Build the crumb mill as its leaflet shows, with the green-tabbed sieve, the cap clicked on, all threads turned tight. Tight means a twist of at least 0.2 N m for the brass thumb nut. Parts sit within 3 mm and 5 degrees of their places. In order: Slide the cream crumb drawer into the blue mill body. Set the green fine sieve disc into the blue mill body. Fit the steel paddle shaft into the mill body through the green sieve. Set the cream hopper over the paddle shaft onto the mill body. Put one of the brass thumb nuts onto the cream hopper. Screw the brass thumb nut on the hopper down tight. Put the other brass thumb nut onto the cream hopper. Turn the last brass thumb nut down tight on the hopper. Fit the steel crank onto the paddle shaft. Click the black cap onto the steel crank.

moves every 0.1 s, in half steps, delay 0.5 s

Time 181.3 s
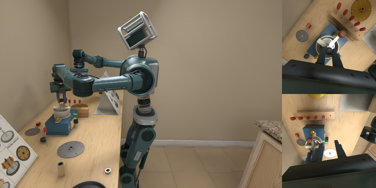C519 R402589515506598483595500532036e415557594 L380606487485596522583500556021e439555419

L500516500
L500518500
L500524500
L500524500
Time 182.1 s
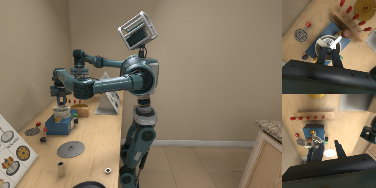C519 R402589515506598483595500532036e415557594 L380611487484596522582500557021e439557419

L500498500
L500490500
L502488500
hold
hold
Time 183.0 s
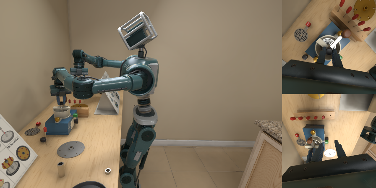C519 R402589515506598483595500532036e415557594 L380610487485596522582500557021e439557419

L500506500
hold
L500502500500500500515
hold
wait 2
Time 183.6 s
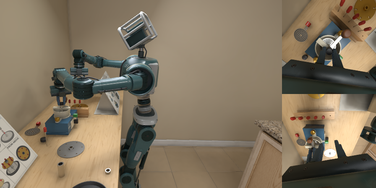C519 R402589515506598483595500532036e415557594 L380611487485596522582500557021e439557419

L500496500
L500476500
L500452500
L500430500
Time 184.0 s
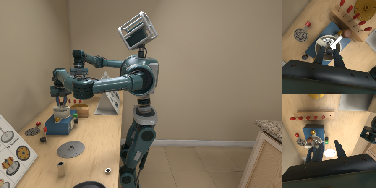C519 R402589515506598483595500532036e415557594 L380611487485596522582500557036e439557419

L502422500
L500432502
L500450502
L500474500
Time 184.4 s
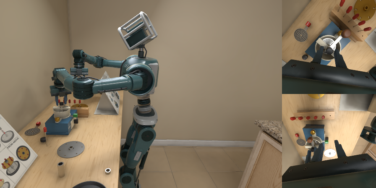C519 R402589515506598483595500532036e415557594 L380606487485596522582500557036e439555419

hold
L500500500
hold
hold
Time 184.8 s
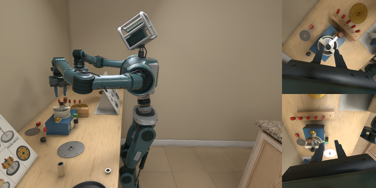C519 R402589515506598483595500532036e415557594 L380593487485596522582500557036e439549420

hold
hold
hold
hold
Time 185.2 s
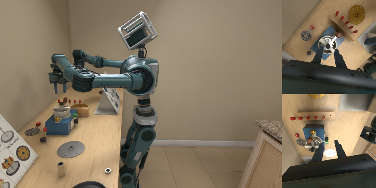C519 R402589515506598483595500532036e415557594 L380591487485596522582500557036e439549420

hold
hold
hold
hold
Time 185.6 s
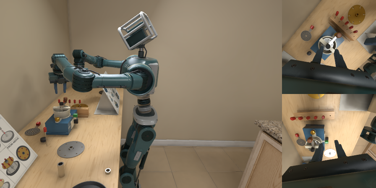C519 R402589515506598483595500532036e415557594 L380591487485596522582500557036e439549420

hold
hold
hold
hold
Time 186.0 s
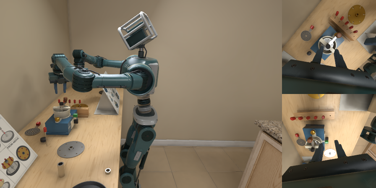C519 R402589515506598483595500532036e415557594 L380591487485596522582500557036e439549420

done
